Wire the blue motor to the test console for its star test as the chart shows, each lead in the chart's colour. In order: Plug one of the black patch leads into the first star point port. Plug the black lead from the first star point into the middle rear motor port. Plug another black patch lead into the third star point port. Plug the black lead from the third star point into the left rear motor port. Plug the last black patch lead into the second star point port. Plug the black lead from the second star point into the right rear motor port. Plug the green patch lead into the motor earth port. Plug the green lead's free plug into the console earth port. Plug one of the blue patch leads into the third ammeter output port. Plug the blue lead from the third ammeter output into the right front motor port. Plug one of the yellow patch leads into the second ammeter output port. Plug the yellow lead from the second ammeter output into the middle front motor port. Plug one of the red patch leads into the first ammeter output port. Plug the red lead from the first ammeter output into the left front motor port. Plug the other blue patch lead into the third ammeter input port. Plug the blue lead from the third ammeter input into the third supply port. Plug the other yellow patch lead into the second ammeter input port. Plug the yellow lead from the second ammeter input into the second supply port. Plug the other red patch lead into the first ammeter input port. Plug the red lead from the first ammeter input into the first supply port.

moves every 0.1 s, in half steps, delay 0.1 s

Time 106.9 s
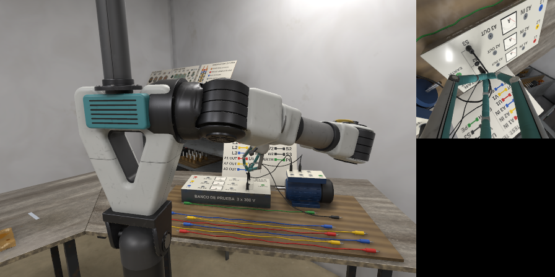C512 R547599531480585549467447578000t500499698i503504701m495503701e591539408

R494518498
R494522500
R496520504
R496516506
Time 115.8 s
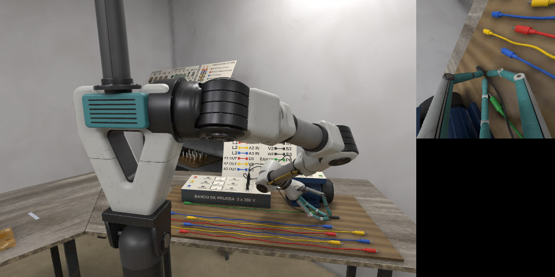C512 R618634480576563483439578514009t500489700i510503699m490503699e586543416

Rt500505500i495500501m504500501
Rt500505500i495500501m504500501
Rt500501500i495499500m505500501
Ri493499500m506499500
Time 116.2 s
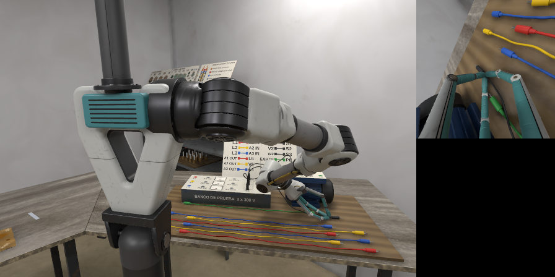C512 R618634480576563483439578514002t500492700i507501700m493502700e586543416

Rt500500499i493498499m507499499
Ri492498499m507499499
Rt500503499i494500498m505501498
R498498498t500510496i485495493m514495494
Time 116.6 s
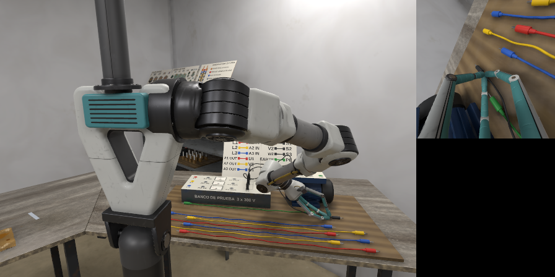C512 R618635480576563483439578514002t500491700i506500701m493500701e586543416

R498492498t500518493i476490488m523490489
R498484498t500522491i470486484m530486485
R498466500i471486485m528487486e510478496
R498448498t500514495i478489489m521490490
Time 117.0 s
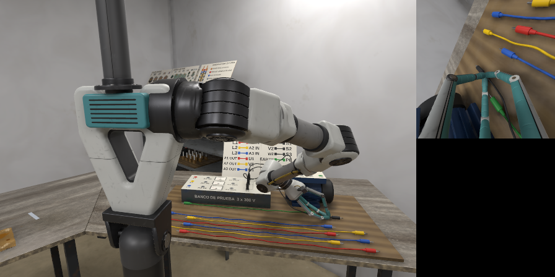C512 R618633480576563483438578514000t500495699i504501700m495501700e586542416

R498424498t500512495i479489490m520490491
R496410498t500513495i478488489m522489490
R498426498t500515494i476488488m523489489
Ri475487487m524488488
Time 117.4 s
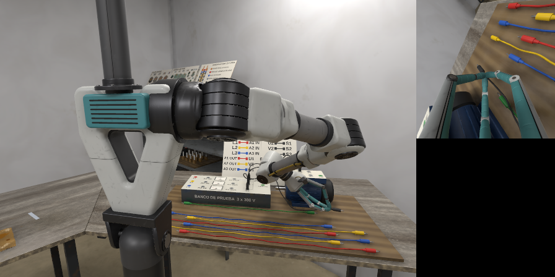C512 R618622480576563483438577514000t500495699i504501700m494501700e589536414

R498480498t500517493i474486486m526487487
Rt500518492i473485485m527486486
Rt500519492i471485485m528486486
Ri471485484m528485485
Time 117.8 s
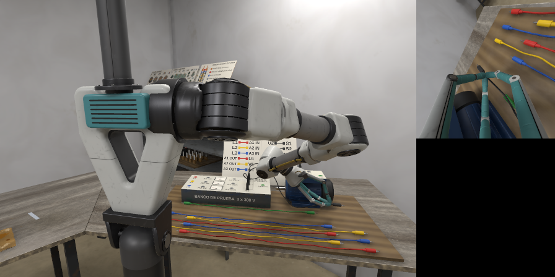C512 R618619480576563483438578514000t500495698i504501700m495502700e590535413

hold
hold
R498472504506506502500t500522490i467482481m532483482
R498448510514512504500t500524489i465481479m534482480
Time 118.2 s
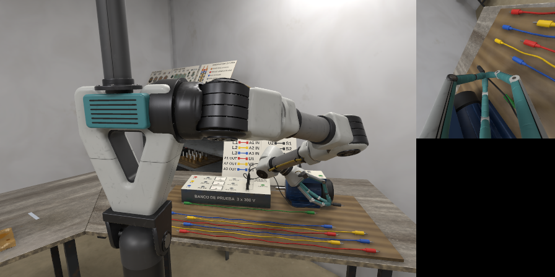C512 R618619480575563483438577514000t500495698i504501700m495502700e590535413

R498426520522522508500i464480479m535481480
R497420524530528509500i465481479m534482480
R499420530534532509500t500518492i471484484m528485485
R499420532536534511500t500513495i478488489m521489490e508468498
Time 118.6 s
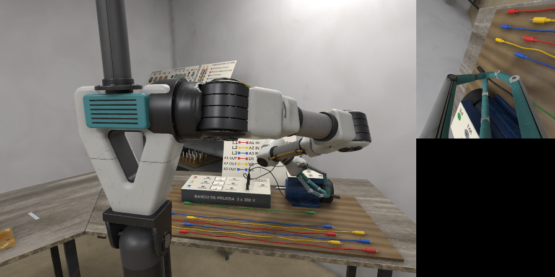C512 R618607484569570483438570536000t500495698i504501700m495502700e591531412

R497424532536534511500t500509497i483491492m516492493
R497424532536534511500i481490491m518491492
R495428532536534511500t500511496i480489490m519490491
R497428532536534511500t500512495i478489489m521489490
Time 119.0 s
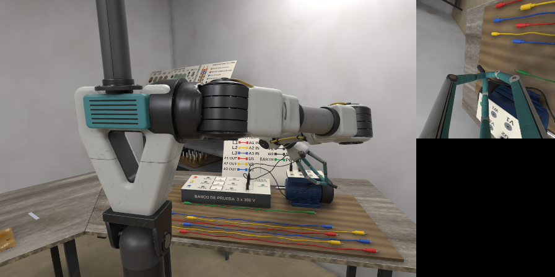C512 R617596490562577485443557560000t500495698i505501700m495502700e592526412

R497432530536534511500t500513495i477488489m522489490
R495432528536534511500t500515494i476487488m523488489
R493434526536534511500i474487487m525487488
R493436526536534511500t500517493i473486486m526486487
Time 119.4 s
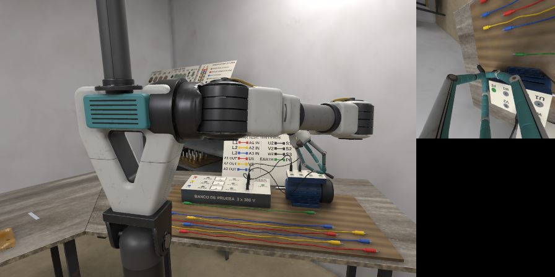C512 R616587495554583490453540579000t500495698i505501700m495502700e593524412

R491440524536534511500i472485485m527486486
R491442524536534511500t500519492i471484484m528485485
R489444524536534511500i469484483m530484484e506482490
R484446522536534511500t500518492i471485484m528485485
